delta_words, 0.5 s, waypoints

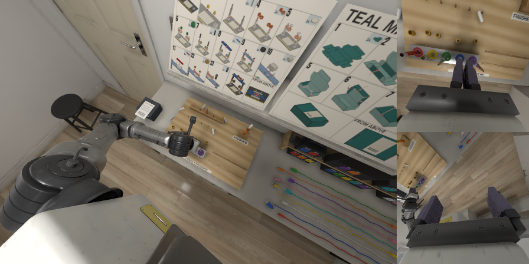R 348 217 -143, 0 100 0, 50 0 -87, 94. L -29 619 195, 21 90 37, 87 0 -49, 6. Base. Head 37 69. Camera 813, 0 93 36, 100 0 0

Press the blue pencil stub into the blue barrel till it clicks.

R right 0 L right 1 down 10 away 1 close 6 B500500500
